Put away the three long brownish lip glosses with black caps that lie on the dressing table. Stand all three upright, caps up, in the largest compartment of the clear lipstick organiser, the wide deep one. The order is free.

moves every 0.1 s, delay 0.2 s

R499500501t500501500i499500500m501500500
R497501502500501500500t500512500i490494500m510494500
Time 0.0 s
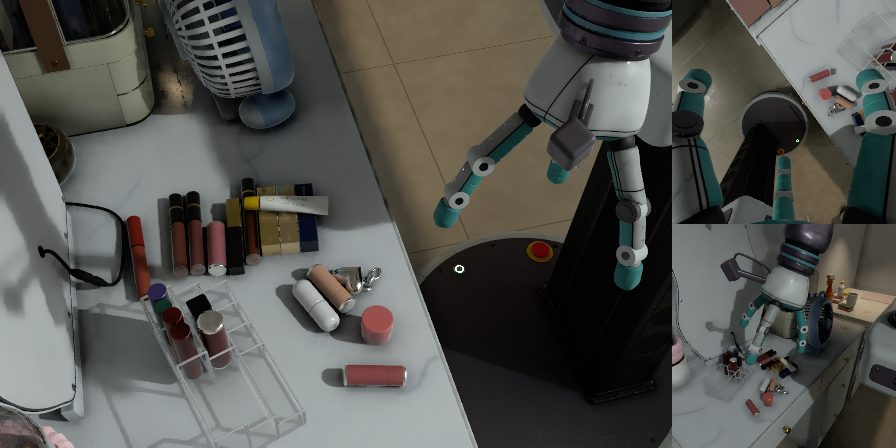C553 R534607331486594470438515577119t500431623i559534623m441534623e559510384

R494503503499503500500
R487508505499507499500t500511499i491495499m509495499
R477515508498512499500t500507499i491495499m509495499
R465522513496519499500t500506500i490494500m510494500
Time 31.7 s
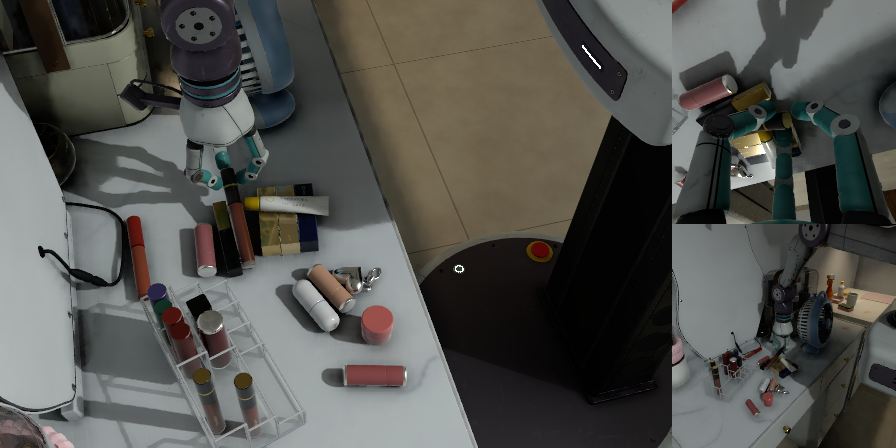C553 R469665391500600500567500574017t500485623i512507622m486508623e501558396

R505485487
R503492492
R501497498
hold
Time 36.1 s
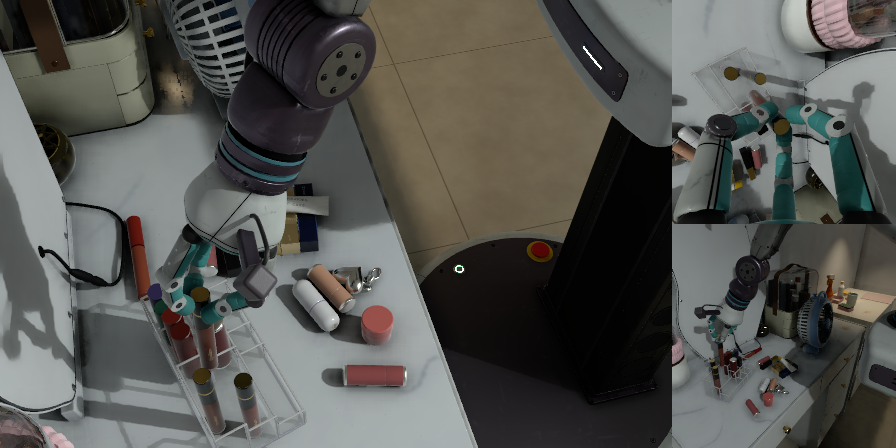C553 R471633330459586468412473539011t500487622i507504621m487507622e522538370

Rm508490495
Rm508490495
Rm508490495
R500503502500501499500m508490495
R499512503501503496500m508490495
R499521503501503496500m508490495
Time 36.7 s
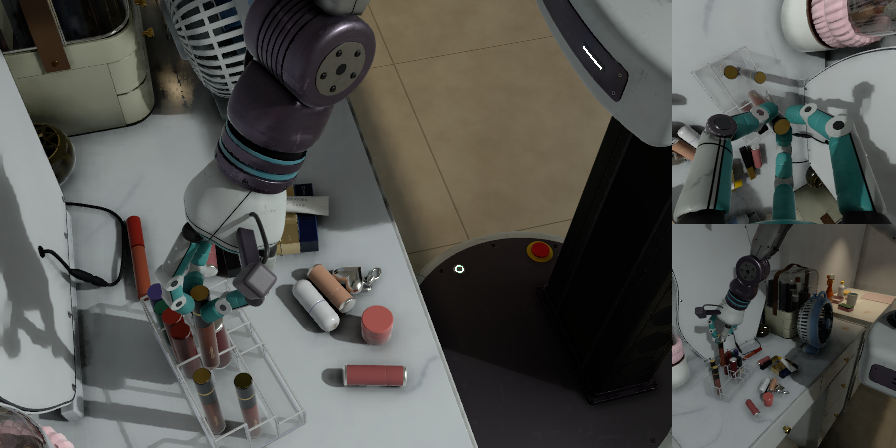C553 R471634330459586468412473540011t500487622i507504621m487507622e522538370

R500528502m508490495
R500529501500500499500i498498499m508490495
R500527502i498498499m508490495
R500522502i498498499m508490495
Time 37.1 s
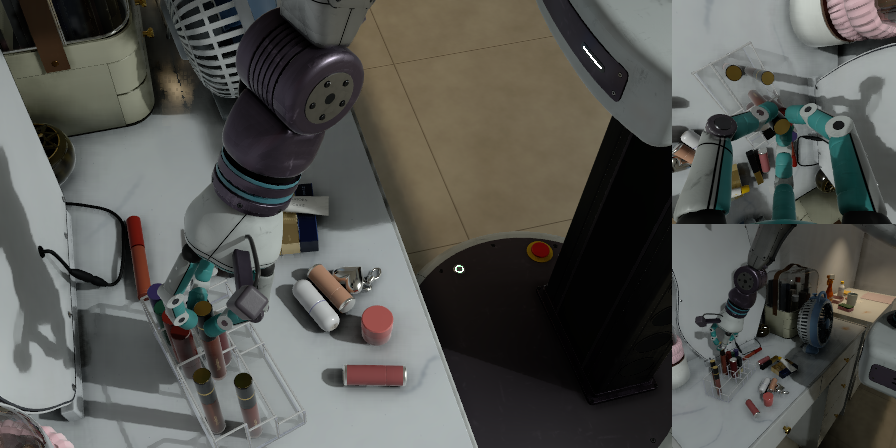C553 R471644331462588471412476542011t500487622i507504621m487507623e518546367

R500515502m508490494
R501508502m508490494
Rm508490494
Rt499507497m508490495
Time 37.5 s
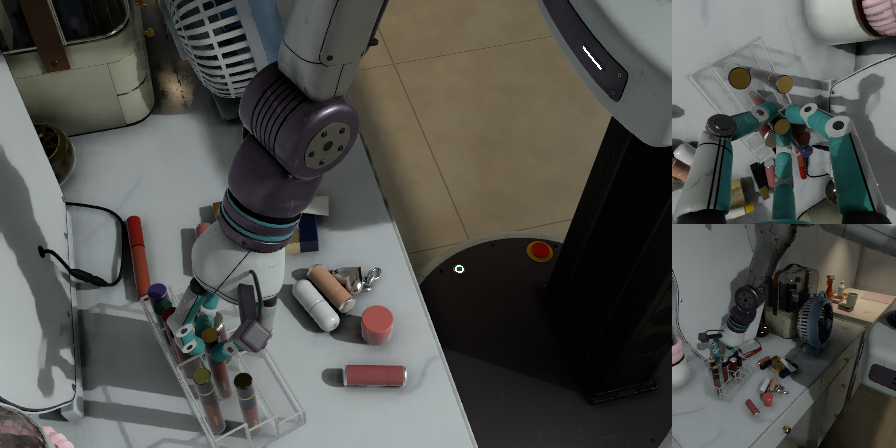C553 R471652331462588471412476542011t500487622i507504621m488507622e516552366

Ri498498498m507490495
Rt499507497i498498498m507490495
Rt500504498i499499499m504495497
R500499501t500500499i500500501m501500500
Rt500498500i502501501m498501500
Rt500496500i504502500m497502500
R500499502m497502500
hold
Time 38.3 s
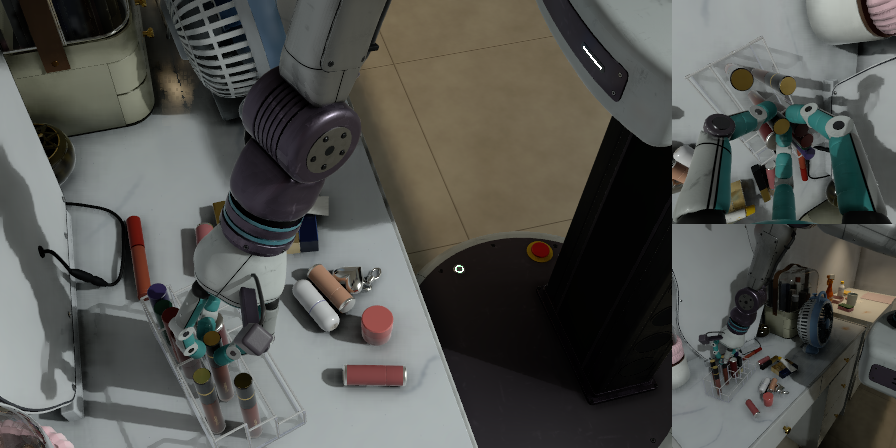C553 R471652331462588471412476542014t500485623i508505621m486508623e516552366

Rt500498500i504502501
R500495502i505503502
R500488502
R501479502
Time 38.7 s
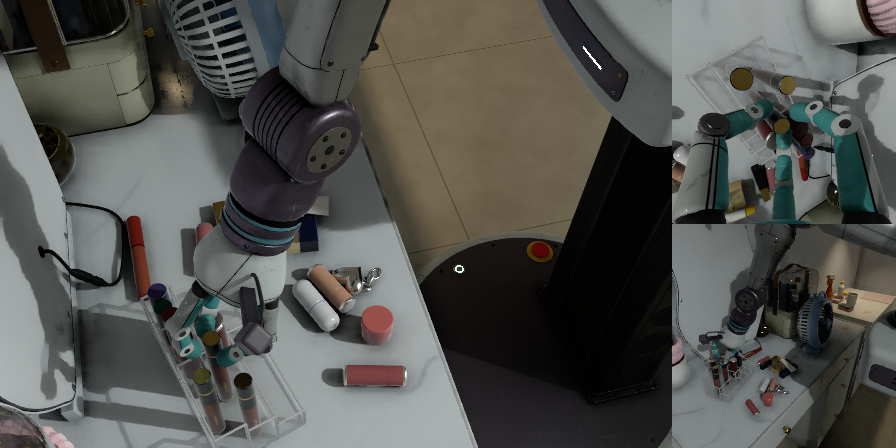C553 R471652331462588471412476542021t500482623i512507621m484509623e516551366

R503470503i502501501
R508466508500500499500
R516466514501500498500
R522470519501500498500
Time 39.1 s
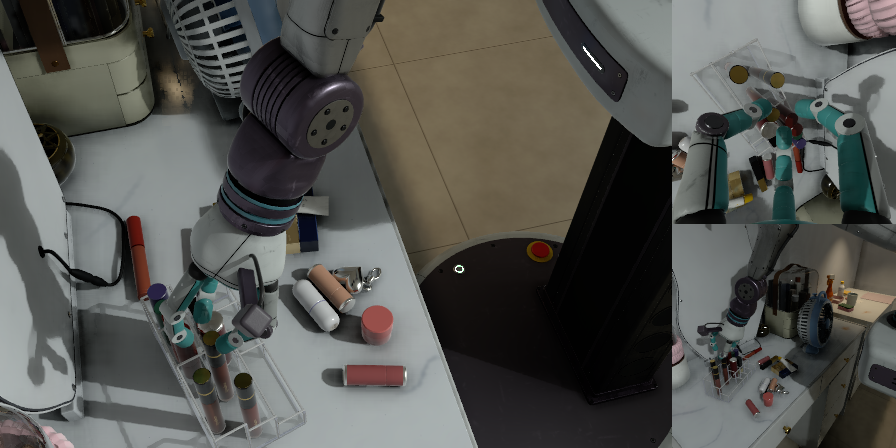C553 R472642331462588471412476542024t500481623i516509623m483510623e520542369

R526475521502500498500
R524482520502500497500
R517489515
R510494510
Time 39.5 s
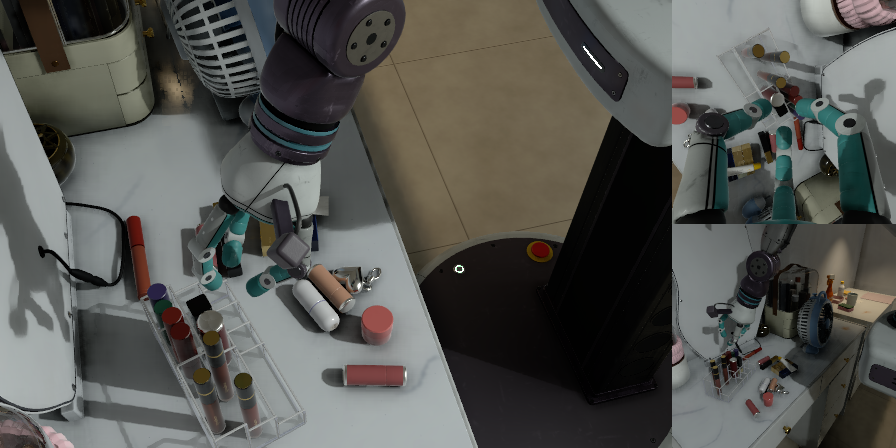C553 R481631339465589473412478541024t500481623i516509623m483510623e527530374

hold
hold
hold
hold
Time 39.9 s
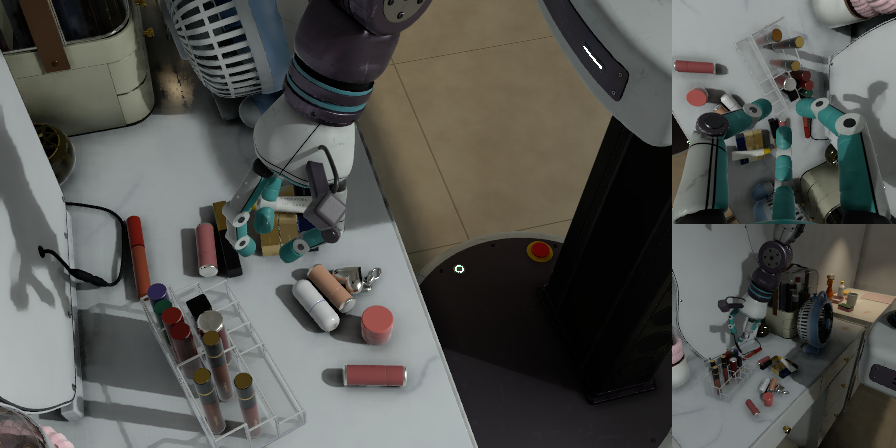C553 R485628342466590473412478541024t500481623i516509623m483510623e529527376

hold
hold
hold
hold
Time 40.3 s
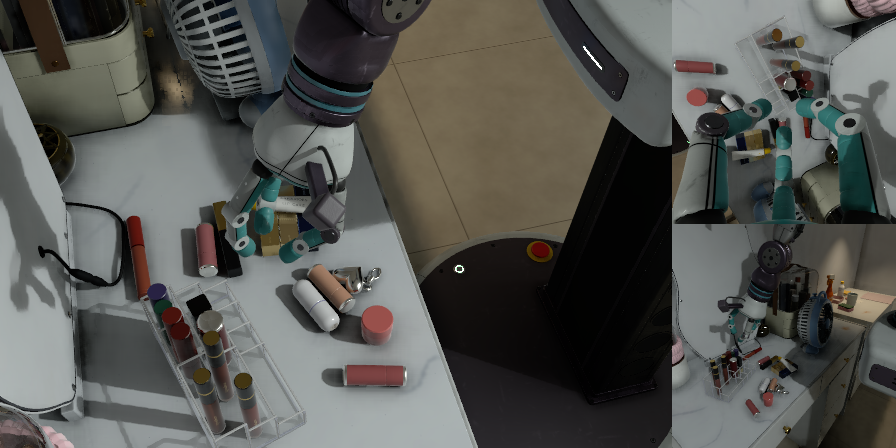C553 R485628342466590474412478541024t500481623i516509623m483510623e529527376

hold
hold
hold
hold
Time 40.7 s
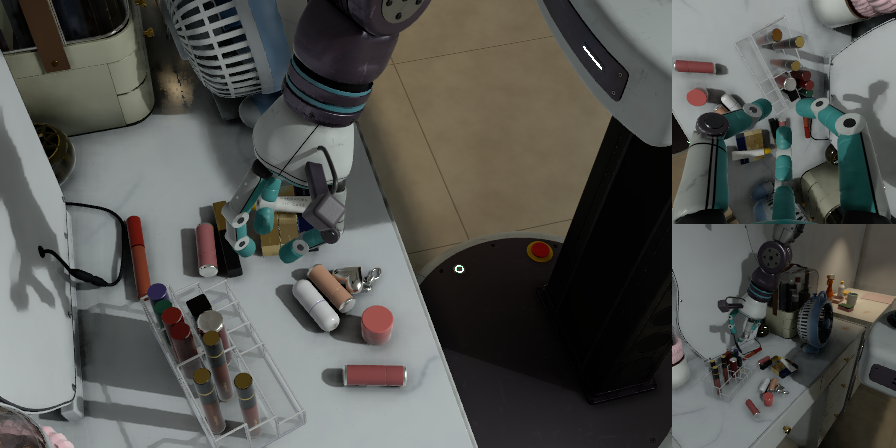C553 R485628342466590474412478541024t500481623i516509623m483510623e529527376

done
